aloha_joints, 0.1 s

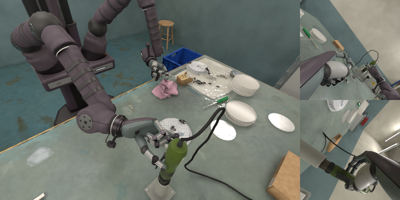R joints -22 66 -28 69 -30 -46 -62, 939 -67 222, 99 -12 2, 12 99 1, 27, tips 5 23 143, 23 65 140, 3 67 139, -9 33 71, -22 32 63. L joints 9 32 -25 122 123 76 -76, 587 193 173, 47 -88 0, -88 -47 0, 0, tips 35 -89 106, 29 -118 140, 5 -31 67, -8 -29 61, -21 -30 57. Torso joints 433. Camera 1017 -223 596, -51 50 -70, 65 75 6
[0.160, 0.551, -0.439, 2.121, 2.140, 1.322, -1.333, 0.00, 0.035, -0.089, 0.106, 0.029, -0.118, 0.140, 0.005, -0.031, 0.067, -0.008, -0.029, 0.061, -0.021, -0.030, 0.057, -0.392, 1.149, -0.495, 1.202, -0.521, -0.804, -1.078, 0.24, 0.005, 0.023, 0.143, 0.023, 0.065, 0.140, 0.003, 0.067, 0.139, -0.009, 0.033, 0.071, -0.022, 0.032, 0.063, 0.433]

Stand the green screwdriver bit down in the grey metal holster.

[0.159, 0.548, -0.439, 2.121, 2.140, 1.319, -1.332, 0.00, 0.035, -0.089, 0.106, 0.029, -0.118, 0.140, 0.005, -0.031, 0.067, -0.008, -0.029, 0.061, -0.021, -0.030, 0.057, -0.386, 1.160, -0.496, 1.210, -0.520, -0.797, -1.078, 0.11, 0.016, 0.047, 0.139, 0.022, 0.053, 0.136, 0.005, 0.054, 0.134, -0.009, 0.032, 0.071, -0.022, 0.032, 0.063, 0.432]
